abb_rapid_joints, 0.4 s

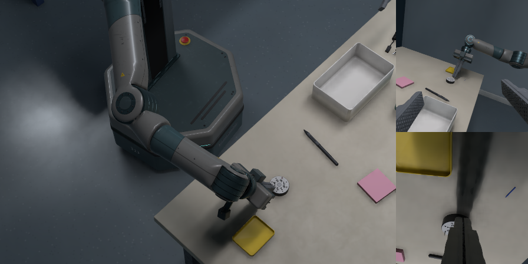R joints 60 48 -42 54 -87 91 100, 714 -457 32, 13 55 -83, -98 22 0, 1. L joints 52 38 -32 94 -61 65 -27, 655 101 267, 8 -98 -19, -91 -14 39, 128. Torso joints 645. Camera 1076 -1206 1640, -33 42 -85, 81 58 -3
T_ROB_R: MoveAbsJ [59.7,47.9,-42.0,53.7,-86.8,90.5,100.0], vmax, fine, tool0;
T_ROB_R: g_MoveTo 0.9;
T_ROB_L: MoveAbsJ [51.9,38.2,-32.3,93.9,-60.9,65.3,-27.5], vmax, fine, tool0;
T_ROB_L: g_MoveTo 128.0;
Set_torso [645.0];

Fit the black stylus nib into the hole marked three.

T_ROB_R: MoveAbsJ [59.4,47.7,-42.1,53.0,-86.9,90.2,99.4], vmax, fine, tool0;
T_ROB_R: g_MoveTo 3.5;
